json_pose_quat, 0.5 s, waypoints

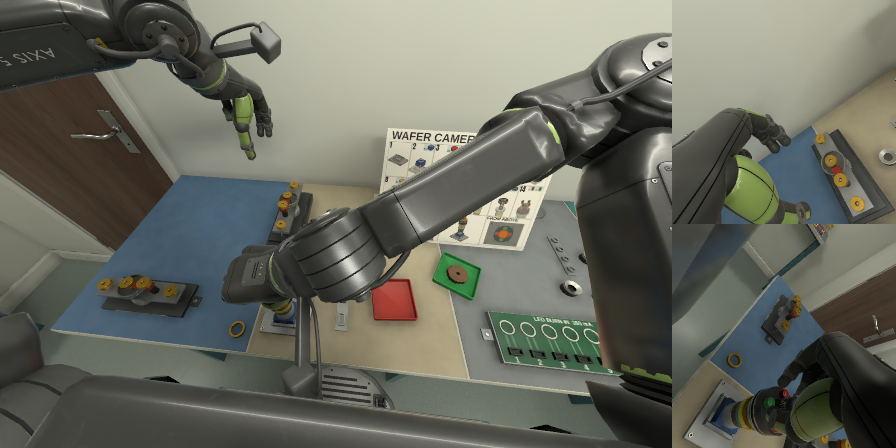R 223 133 192, 20 5 -98, -3 100 5, 11, tips 15 28 124, 15 65 125, 6 43 72, -10 40 66, -22 39 60. L 482 200 313, 0 0 -100, -100 1 0, 63, tips 15 -7 125, 24 -85 126, 6 -86 126, -10 -41 66, -22 -39 60. Base. Head 6 50. Camera 99 10 545, 63 6 -77, 10 -99 0
{"right": {"position": [0.223, 0.133, 0.192], "rotation": [0.100, -0.014, 0.995, 0.026], "gripper": 0.011, "thumb": [0.015, 0.028, 0.124], "index": [0.015, 0.065, 0.125], "middle": [0.006, 0.043, 0.072], "ring": [-0.010, 0.040, 0.066], "little": [-0.022, 0.039, 0.060]}, "left": {"position": [0.482, 0.200, 0.313], "rotation": [0.001, 0.705, -0.709, -0.001], "gripper": 0.063, "thumb": [0.015, -0.007, 0.125], "index": [0.024, -0.085, 0.126], "middle": [0.006, -0.086, 0.126], "ring": [-0.010, -0.041, 0.066], "little": [-0.022, -0.039, 0.060]}, "base": [0.000, 0.000, 0.000], "head": [0.101, 0.880]}

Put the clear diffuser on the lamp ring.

{"right": {"position": [0.213, 0.122, 0.206], "rotation": [0.148, -0.015, 0.989, 0.025], "index": [0.014, 0.065, 0.125], "middle": [0.006, 0.044, 0.074], "little": [-0.021, 0.039, 0.060]}, "left": {"ring": [-0.010, -0.040, 0.065]}}
